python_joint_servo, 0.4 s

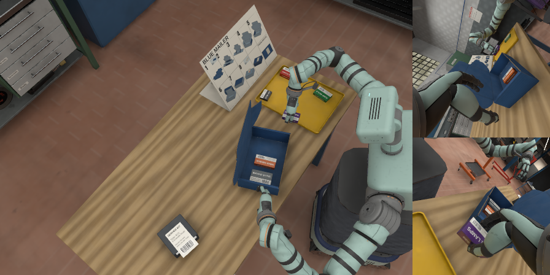R joints 73 71 -28 118 136 -100 12, 467 -168 111, -1 -9 -100, 12 99 -9, 35, tips 13 15 104, 17 62 105, 3 62 106. L joints 49 68 9 106 140 -94 -19, 529 260 183, 34 -31 -89, -10 93 -36, 60, tips 13 -3 105, 18 -76 105, 3 -76 105. Torso joints 106. Base. Camera 497 679 1423, 20 -45 -87, -96 -25 -10
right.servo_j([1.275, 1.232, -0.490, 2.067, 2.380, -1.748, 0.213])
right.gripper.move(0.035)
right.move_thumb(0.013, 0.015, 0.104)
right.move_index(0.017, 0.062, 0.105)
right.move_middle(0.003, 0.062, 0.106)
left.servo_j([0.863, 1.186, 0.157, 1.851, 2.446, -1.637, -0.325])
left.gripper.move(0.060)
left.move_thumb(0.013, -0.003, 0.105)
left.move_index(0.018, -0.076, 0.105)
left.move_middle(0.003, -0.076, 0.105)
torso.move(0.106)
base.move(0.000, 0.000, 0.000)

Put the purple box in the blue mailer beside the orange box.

right.servo_j([1.491, 0.955, -0.667, 1.857, 2.269, -1.782, 0.254])
right.gripper.move(0.020)
right.move_thumb(0.014, 0.031, 0.102)
right.move_index(0.017, 0.052, 0.103)
right.move_middle(0.003, 0.055, 0.103)
left.servo_j([0.861, 1.186, 0.160, 1.852, 2.447, -1.637, -0.326])
left.gripper.move(0.061)
left.move_thumb(0.012, -0.004, 0.105)
